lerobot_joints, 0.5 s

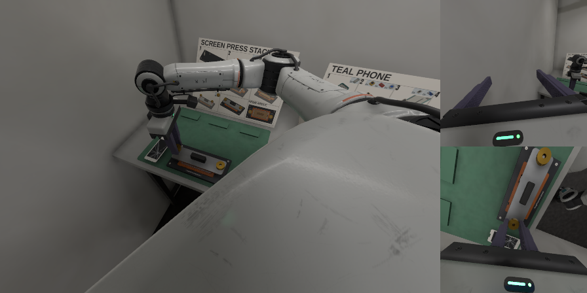R joints 77 36 -80 96 -101 93 -161, 480 -162 65, 1 0 -100, -65 76 0, 29. L joints 6 44 70 134 -80 89 -4, 361 384 427, 91 -41 -11, -41 -91 0, 128. Torso joints 347. Base. Head -42 52. Camera 125 -50 506, 45 -41 -79, -68 -74 0
{"right_j1.pos": 76.7, "right_j2.pos": 36.2, "right_j3.pos": -80.3, "right_j4.pos": 96.1, "right_j5.pos": -100.8, "right_j6.pos": 92.6, "right_j7.pos": -161.5, "right_grip.pos": 23, "left_j1.pos": 5.9, "left_j2.pos": 43.9, "left_j3.pos": 69.9, "left_j4.pos": 134.2, "left_j5.pos": -80.3, "left_j6.pos": 88.9, "left_j7.pos": -3.7, "left_grip.pos": 100, "t1.pos": 346.5, "forward.pos": 0.0, "left.pos": 0.0, "turn_left.pos": 0.0, "pan.pos": -42.5, "tilt.pos": 52.4}

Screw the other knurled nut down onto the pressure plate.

{"right_j1.pos": 75.7, "right_j2.pos": 36.1, "right_j3.pos": -81.0, "right_j4.pos": 95.8, "right_j5.pos": -101.8, "right_j6.pos": 91.4, "right_j7.pos": -161.5, "right_grip.pos": 0, "left_j1.pos": 5.9, "left_j2.pos": 43.8, "left_j3.pos": 69.9, "left_j4.pos": 134.2, "left_j5.pos": -80.3, "left_j6.pos": 88.9, "left_j7.pos": -3.7, "left_grip.pos": 100, "t1.pos": 346.5, "forward.pos": 0.2, "left.pos": -0.2, "turn_left.pos": 0.0, "pan.pos": -42.4, "tilt.pos": 52.4}
